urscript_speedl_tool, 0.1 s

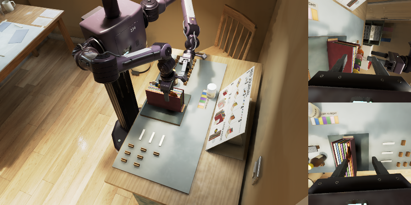R -21 962 799, 1 100 0, -34 1 -94, 70. L 61 972 916, -31 41 -86, -14 -91 -38, 70. Base. Camera 1185, -8 79 61, 99 10 0

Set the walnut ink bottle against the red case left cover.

speedl(in_tool([-0.002, -0.004, -0.001, 0.00, 0.00, 0.00]), a=5) # right
rq_move(94) # right
speedl(in_tool([-0.002, -0.001, -0.004, 0.00, 0.00, 0.00]), a=5) # left
rq_move(93) # left
set_base([-0.025, 0.052, 0.45])
